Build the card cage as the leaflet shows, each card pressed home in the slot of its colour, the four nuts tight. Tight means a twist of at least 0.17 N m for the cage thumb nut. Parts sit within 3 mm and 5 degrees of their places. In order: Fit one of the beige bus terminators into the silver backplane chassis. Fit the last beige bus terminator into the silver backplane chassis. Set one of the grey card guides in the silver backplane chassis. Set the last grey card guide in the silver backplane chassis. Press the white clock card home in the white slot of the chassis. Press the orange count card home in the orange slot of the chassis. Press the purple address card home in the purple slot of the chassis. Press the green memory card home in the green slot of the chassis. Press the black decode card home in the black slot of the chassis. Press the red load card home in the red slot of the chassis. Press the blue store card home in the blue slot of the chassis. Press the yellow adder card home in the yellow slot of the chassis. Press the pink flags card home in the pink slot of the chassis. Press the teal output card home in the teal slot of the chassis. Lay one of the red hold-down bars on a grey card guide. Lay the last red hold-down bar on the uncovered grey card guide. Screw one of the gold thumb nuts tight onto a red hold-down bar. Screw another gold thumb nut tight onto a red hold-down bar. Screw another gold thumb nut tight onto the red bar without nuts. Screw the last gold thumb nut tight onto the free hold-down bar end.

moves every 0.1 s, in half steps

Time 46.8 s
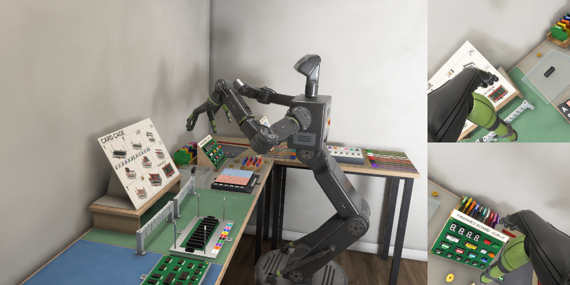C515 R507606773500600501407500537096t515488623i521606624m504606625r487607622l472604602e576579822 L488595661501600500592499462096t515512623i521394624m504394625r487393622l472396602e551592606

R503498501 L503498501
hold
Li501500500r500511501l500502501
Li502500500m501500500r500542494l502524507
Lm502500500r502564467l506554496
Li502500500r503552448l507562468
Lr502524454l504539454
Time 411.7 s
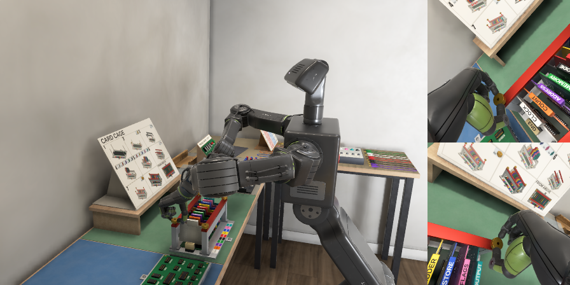C515 R486646600500600500414500551011t517528608i518563608m506545562r490543556l478542551e531578658 L470649537500600500586501449010t518471606i517436608m506455562r490458556l478458551e507575453

Rt500505497i501495498 L503500501500496500500t500496498i501505498
R501502502500498500500t500499500i500501500 L503500501500496500500t500501500i500499500
R500502500500498500500t500497500i500503500 L502498499t500503501i500497500
R498502492500500500500t499495501i499505500 L496496493500502500500t500504500i500497500
R498502483500504500500 L494492485500504500500
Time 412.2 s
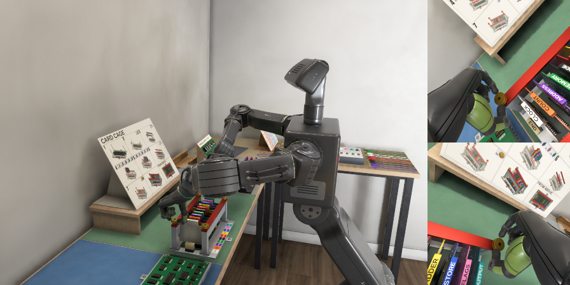C515 R485647599500600500414500550016t517524608i517566608m506545562r490543556l478542551e530578657 L470649536500600500586500450015t518474606i517433608m506455562r490458556l478458551e507575453

R510500475t500498500i500504500m500500501r500500501l500500501 L507492478500504500500m500501502r500501501l500501501
R522498477500502500500t500501499i500502500m500499505r500500503 L520496478m500501506r500503503
R520498499t501502498m500498507r500497505l501498505 L518498500t499500500r500502506l501502505
R514500522i500497499m500499507l501498505 L513498525i500501499m500500506
R520500535t500501499r500498503 L520498535m500500504
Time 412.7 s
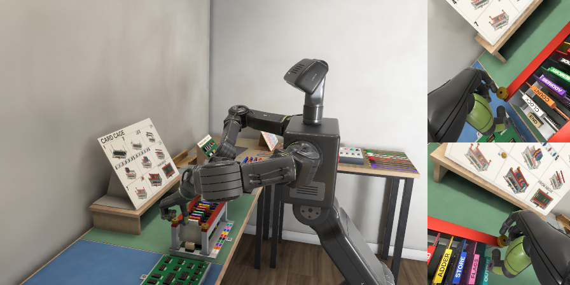C515 R487647597499600500414499551018t517525607i517572609m506543570r490540561l479540556e529579656 L472648535500600501586500449017t517474606i517429609m506456569r490460562l479460555e509575450

R526500534i499494498m500500502r500500502 L528498533r500500502l500500502
R501500533l500500501 L502498535i501505498r500500501
R468498530i500493498r500500501 L471500531i501507498e470490538
R464498505i500498499m500500501r500500502l500500501 L465498507i500502500m500500501r500500501l500500501
R481500481i500501500m500500502r500500502l500500502 L480498479m500500502r500500502l500500502
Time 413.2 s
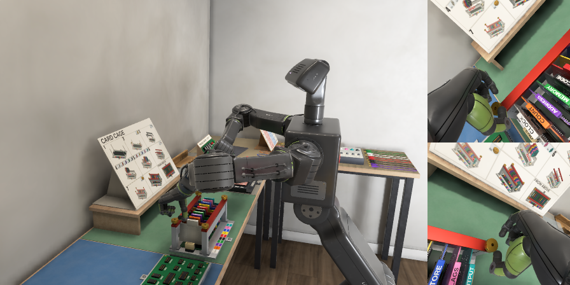C515 R485647603500600500414500551016t512524607i517566607m506543571r490540563l478540557e532578660 L470648541500600500586500448016t520476607i517433607m506456572r490460563l478460557e504574457

R481500472t504503500 L479500468i500499501
R475500470i500502501r500500501 L475502470l501500501
R500500469t507503499 L498502465t493496499
R528502472t505504498 L528504467
R536500495t501501499m500500501r500500501 L534500496t498498500
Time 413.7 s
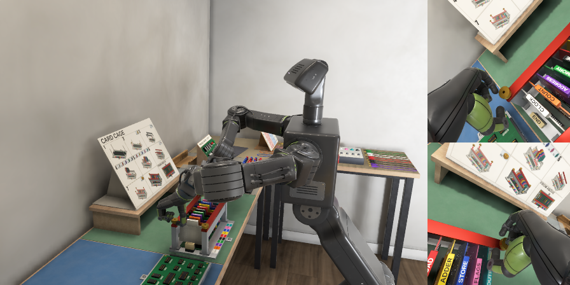C515 R486648595500600500414500551014t519526606i517568608m506543573r490540564l478540559e528579654 L471649533500600501586500449014t516474606i517432608m506456573r490460565l479460559e510576449

R523496522t499500500 L524496524t501500500m500500501r500500501l500501501
R524498533t498499500r500500501 L525494532
R528500533 L530496532e481490521
R501500533i499495498 L501498533i501505498
R467498528i500494498 L468498530i501506497
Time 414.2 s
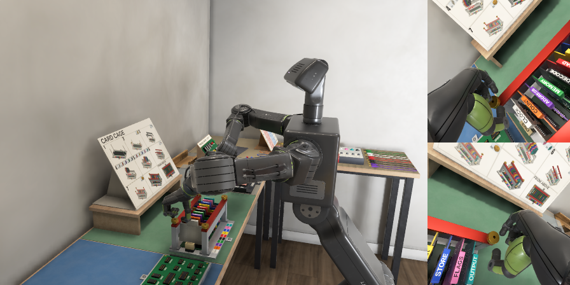C515 R487647603500600500414500552015t517526606i517568608m506543574r490540565l478540559e532578660 L472648541500600500586500449015t517474606i517432608m506456574r490460566l479461559e505574455

R466498504i500498499 L466500504i500502499
R481498481 L480500479
R479500473t503502500i500501501 L479500468i500499501
R474500471t506502500 L475500468
R498502470t506503499 L498502465t493497498
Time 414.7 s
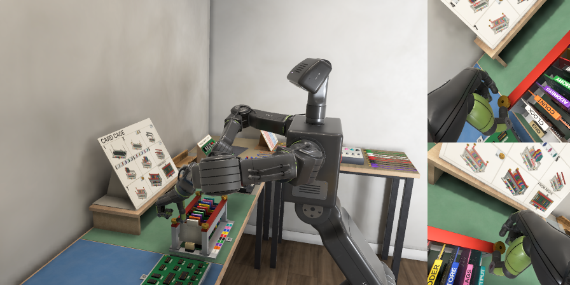C515 R483647598500600500414500551017t517524607i517568608m506543574r490540565l478540559e529579656 L468648536500600500586500449017t519476607i517432608m506456574r490460566l479461559e506574454

R528502472t505504498 L529504469t495496498
R536500495t500501499 L536502495t499499500
R524496521 L523496522
R525496532t498499500 L523494531
R529500530i500497498r500500501 L527496531t501501500i501503499e483494520
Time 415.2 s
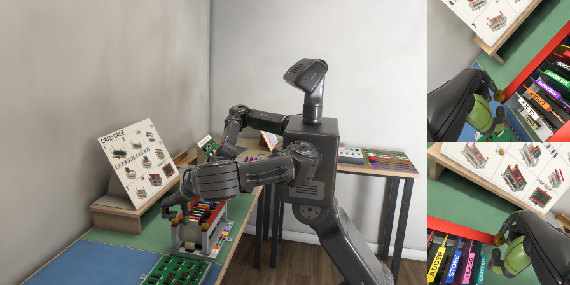C515 R488647598500600500414500551017t518526606i517572609m506543574r490540565l478540559e530579657 L472649536500600500586500449017t516474606i516427609m506456574r490460566l479461559e508576451

R500500531i499495498 L501496533e475488531
R467498528i500494498 L468496530i501507498
R464496505i500498499 L465496507i500502499
R481500481i500499500 L483502480
R479500473t503503500i500501500 L479502468t498498500i499499500
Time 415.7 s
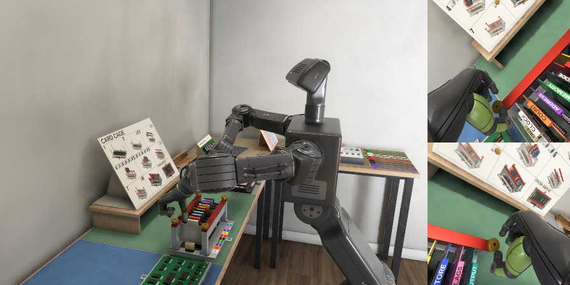C515 R485647602500600500414500551016t513524607i517567607m506543574r490540566l478540559e531579659 L470648540500600500586500448017t522476607i517433607m506456574r490460566l479461559e504574456

R474502471 L475502468
R499502471t505504499 L498504465t493496499
R528504472t505504498 L528504467t494495498
R535502493t501501499 L535500493t498498499
R524496521t499499500 L524496521t501500500
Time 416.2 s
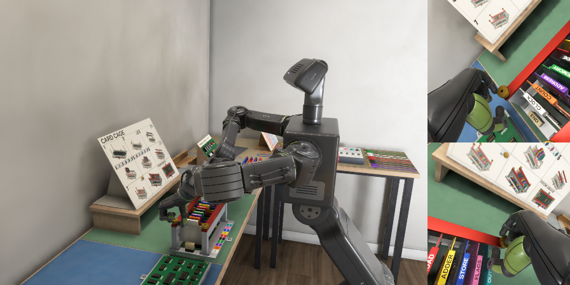C515 R486648596499600500414500551015t519527606i518570608m506543574r490540566l478540559e528579654 L471649533500600500586500449014t515473606i517431608m506456574r490460566l479461559e510576449

R525496532 L525496532t502501500e480494522
R528498533 L528496533e481492521
R500498531i499495499 L501496533i501505499e476490528
R467498528i500494499 L468498530i501506498
R464498505i500498500 L464500505i500502499
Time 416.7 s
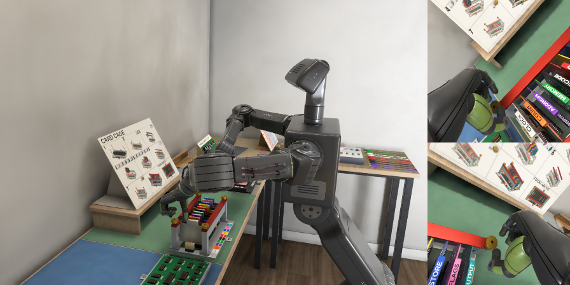C515 R486648604500600500414500551017t516524607i517567607m506543574r490540566l478540559e533579660 L470649542500600500586500448016t518475606i517432607m506456574r490460566l479461559e504574457

R481500481 L483500480
R479500473i500501500 L480500470i500499500
R474500471t506502500 L475502468t495498500
R498502470t506503499 L497502463t493497499
R528502472t505504498 L527504466t493496498
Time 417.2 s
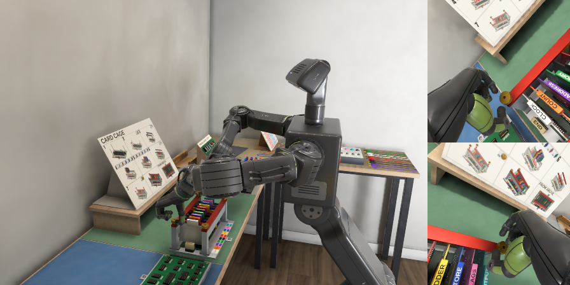C515 R484648596500600500414500551015t518526607i517568607m506543574r490540566l478540559e529579655 L469649534500600500586500449015t517474607i517432607m506456574r490460566l479461559e508575452

R535500493t501502499 L533500494t498499499
R524496521t499500500 L523496522t501500500
R525498532t498499500 L525494532
R528500533 L530496532i500502500e481492521
R500500531i500495499 L501498533i501505499
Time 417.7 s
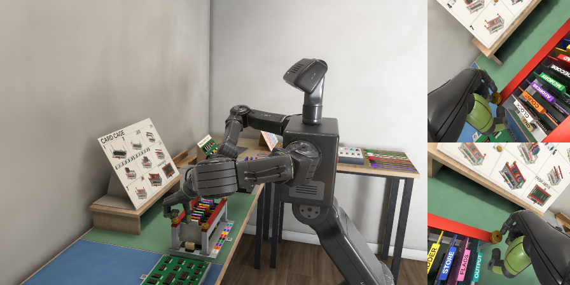C515 R489648601500600500414500551016t518526606i517570608m506543574r490540566l478540559e531579659 L474649539500600500586500449017t517474606i517429608m506456574r490460566l479461559e506575453

R467498528i500494499 L468500530i501507499
R466498504i500498500 L464500505i500502500
R481498481i500501500 L483500480
R478500471t503502500i500501500 L479500468i500499500
R474500471t506502500 L475500468t495498499
